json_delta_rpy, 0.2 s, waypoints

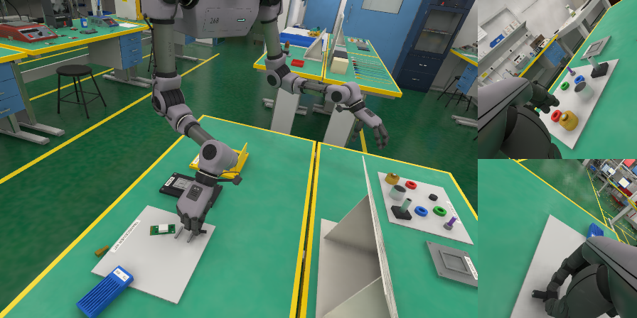R 396 -363 23, 0 0 -100, 30 -95 0, 0, tips 14 35 124, 21 56 125, 5 44 70, -11 40 61, -27 38 56. L 545 389 128, 25 6 -97, -97 8 -24, 96, tips 15 12 123, 26 -105 124, 5 -106 125, -16 -106 122, -40 -102 103. Base. Camera 816 -712 641, -54 63 -56, 70 70 11

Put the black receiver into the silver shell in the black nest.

{"right": {"position": {"x": -1.0, "y": -0.2, "z": 7.9}, "rotation": {"roll": 0.0, "pitch": 0.0, "yaw": 0.5}, "thumb": {"thumb_x": 2.5, "thumb_y": 11.4, "thumb_z": -3.7}, "index": {"index_x": -1.0, "index_y": -13.0, "index_z": -5.0}, "middle": {"middle_x": 0.0, "middle_y": 0.0, "middle_z": -3.0}, "ring": {"ring_x": 0.0, "ring_y": 0.5, "ring_z": -3.0}, "little": {"little_x": 0.0, "little_y": 0.0, "little_z": -2.0}}, "left": {"position": {"x": 0.0, "y": -0.1, "z": 0.0}}, "base": {"forward": 0.0, "left": 0.1, "turn_left": 0.0}}
